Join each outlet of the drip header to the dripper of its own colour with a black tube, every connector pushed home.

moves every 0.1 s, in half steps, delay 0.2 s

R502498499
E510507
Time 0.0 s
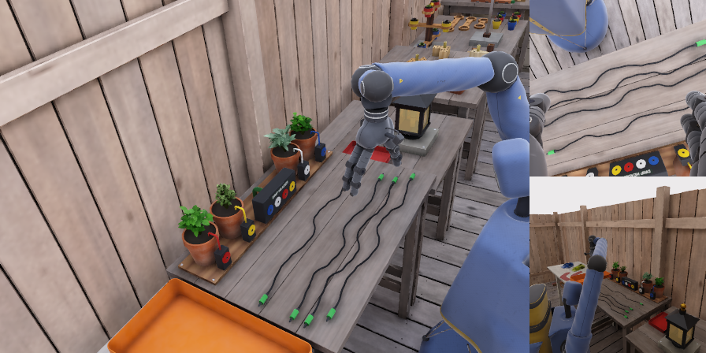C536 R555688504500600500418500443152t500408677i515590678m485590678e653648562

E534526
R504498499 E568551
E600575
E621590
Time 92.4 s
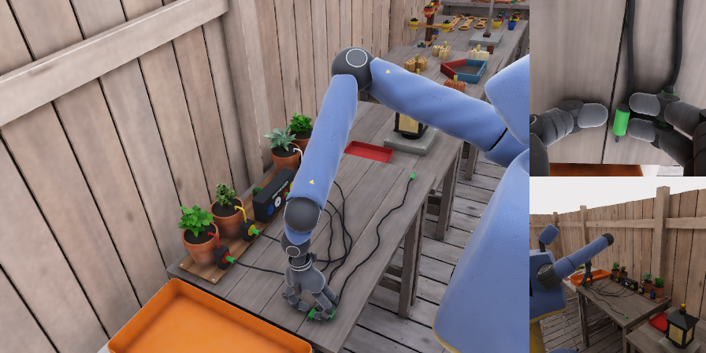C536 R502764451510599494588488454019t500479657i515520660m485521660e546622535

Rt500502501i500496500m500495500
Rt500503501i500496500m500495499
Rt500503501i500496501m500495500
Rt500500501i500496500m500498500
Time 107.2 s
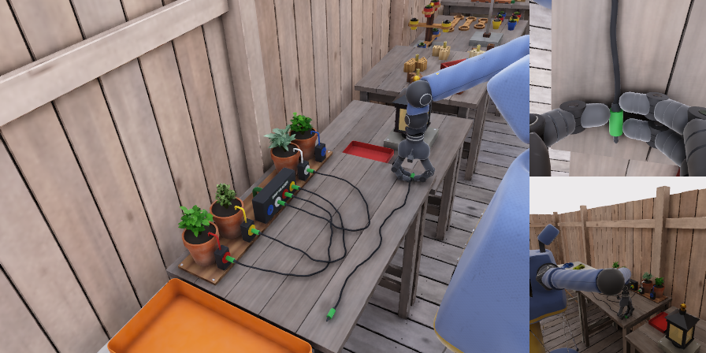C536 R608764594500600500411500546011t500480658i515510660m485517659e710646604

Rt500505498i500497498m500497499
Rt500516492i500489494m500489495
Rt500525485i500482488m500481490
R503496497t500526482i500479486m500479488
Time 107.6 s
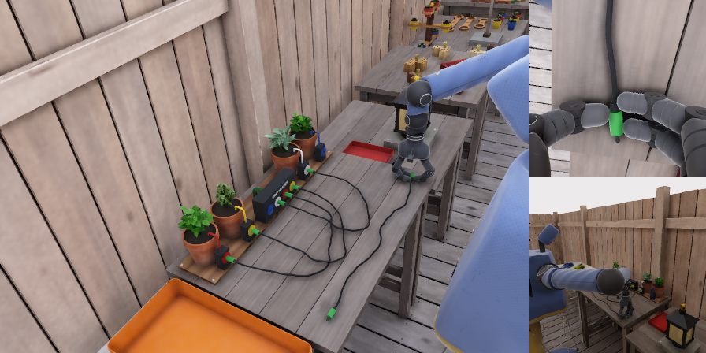C536 R608765594500600500411500546009t500481658i515508660m485516659e710646604

R501486496t500525483
R500470497500496500500m500479488e508488494
R498458496500492500500i500478486
R493448499500484500500t500525483
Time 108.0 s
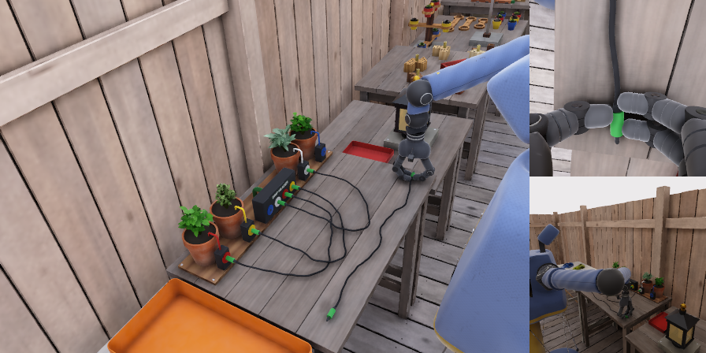C536 R609762594500600500411500545005t500485657i515509659m485515659e711645604

R487442502500474500500
R474440511500466500500
R456444519500464500500e462462503
R439454525501462499500i500476485m500479488e445460509
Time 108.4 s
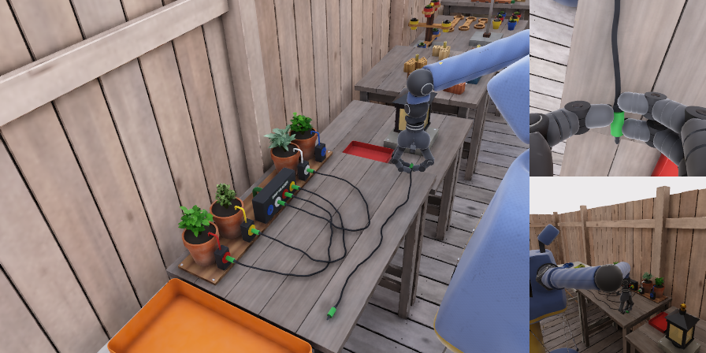C536 R607752594500600500405500532004t500485657i515509660m485514659e711642603

R429472530501462499500t500523483i500477485e431466513
R422486534500462500500t500521486i500479487m500482490e426474513
R422494534500464500500i500479487m500481490e426480513
R422496534501464501500t500519487i500481488m500483491e425484510
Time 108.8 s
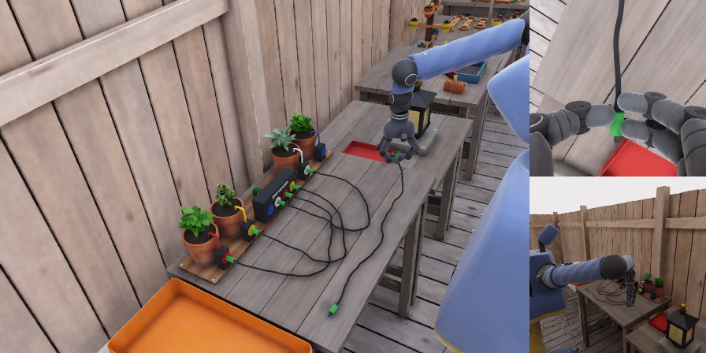C536 R593745601501600500400501505003t500485658i515509660m485514659e699633604

R422496534501464501500t500522485i500478486m500481489e427486509
R424496533501464501500t500524483i500476485m500479488e425490507
R421496533501462501500e424490506
R422498534501462501500e424492503
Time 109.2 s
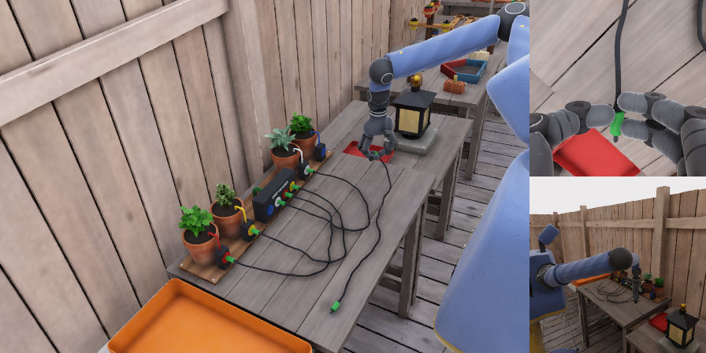C536 R577744609501600500403501477003t500485658i515509661m485514660e682628606

R424502536501462501500t500526481i500476483m500478486e422494502
R425504534501464501500e424498500
R428510534501464501500i500475483e426504500
R436514531501464501500e432508500
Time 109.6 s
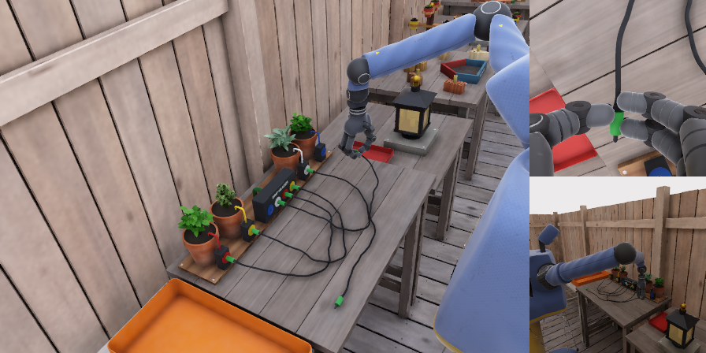C536 R560745617501600500413501451003t500485658i515508661m485513660e664625607

R445516528500462503500e439508498
R456518522500464503500
R467520518501466501500
R475514515501472501500
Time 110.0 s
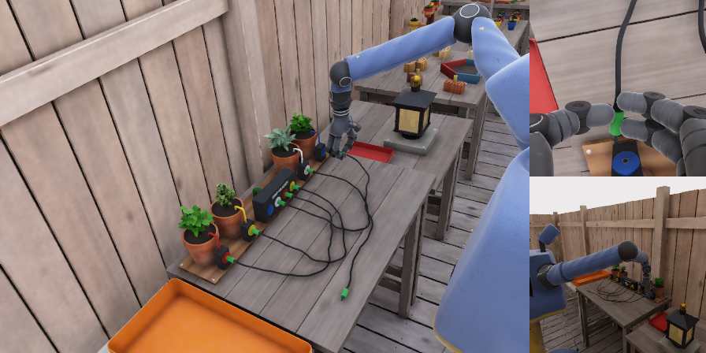C536 R546749624501600499430500429003t500485658i515508661m485513660e649625606

R482512508501480501500t500524483i500478485m500480488e479522505
R490506505501488501500t500521486i500480487m500483490e489522506
R497502500t500520487i500481488m500484491
hold
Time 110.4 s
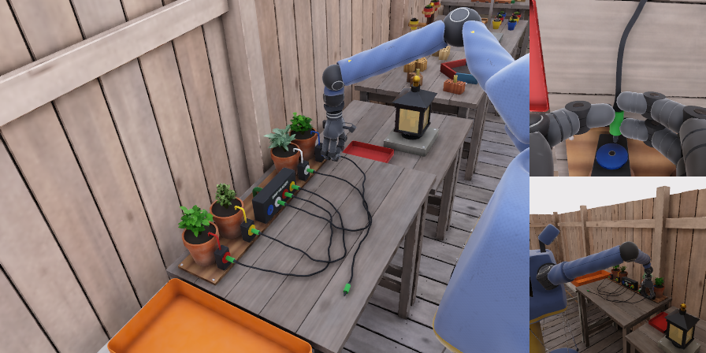C536 R541753627500600500444500417003t500485658i515508661m485513660e642627606

hold
hold
R499492501501504501500
R496488507501508501500
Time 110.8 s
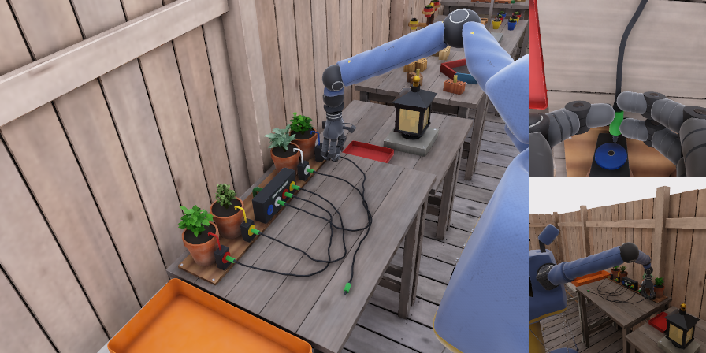C536 R541753627500600500445500417003t500485658i515508661m485513660e642628607

R493488507
R489494506
R487496505
R487498505
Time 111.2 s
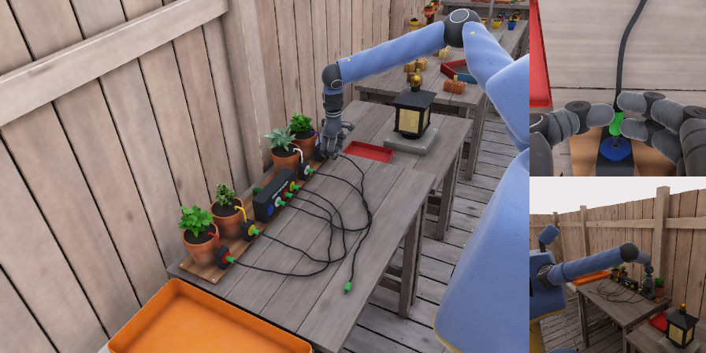C536 R540751629499600500442500419003t500485658i515508661m485513660e642628606

R490498505
R493496502
R494496500t500521486i500480487m500483490
Rt500523484i500478486m500481489
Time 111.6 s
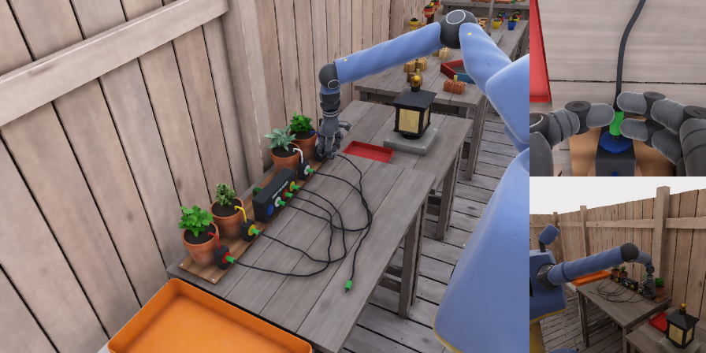C536 R538752630500600500442500419003t500485658i515508661m485513660e639629606

R497496500t500526481i500476484m500479487
R497496500t500527480i500475483m500478486
hold
Rm500477486
R489496503
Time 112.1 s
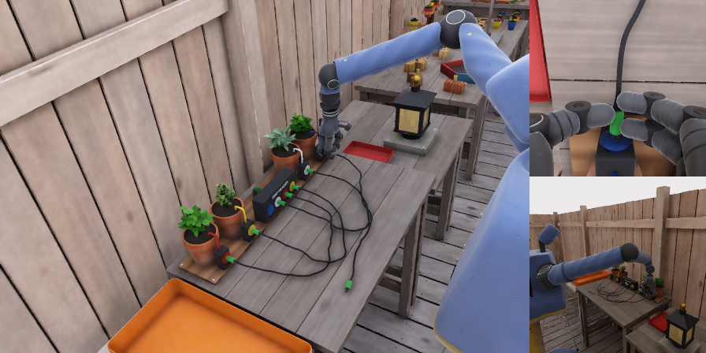C536 R538752630499600500442500418003t500485659i515508661m485513660e639629606

R483496506
R479496508
R476494511
R478494512500492500500
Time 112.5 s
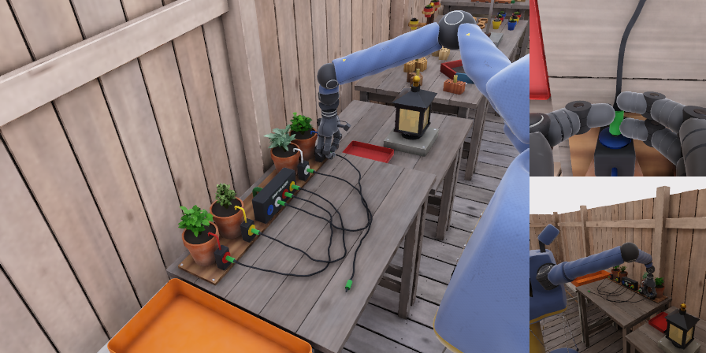C536 R536752631500600500442500419003t500485659i515508661m485513660e637629606

R481494509500486500500
R481494509501490501500
R481494509501496501500
hold
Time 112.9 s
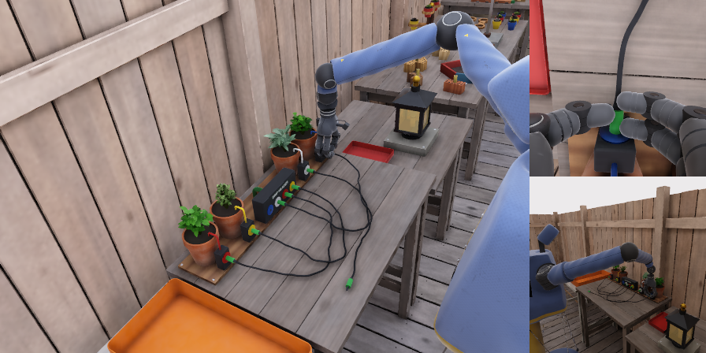C536 R536752632500600500446500416003t500485659i515508661m485513660e635630606

hold
R490494502
R500494497
R504494496
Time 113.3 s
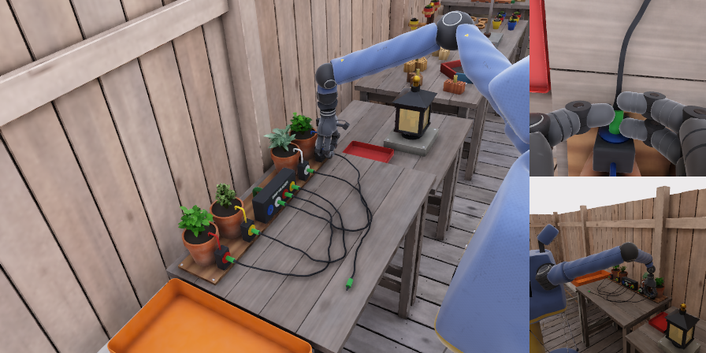C536 R536752632499600501447500415003t500485659i515508661m485513660e636630606

R504494493e499496499
hold
hold
hold
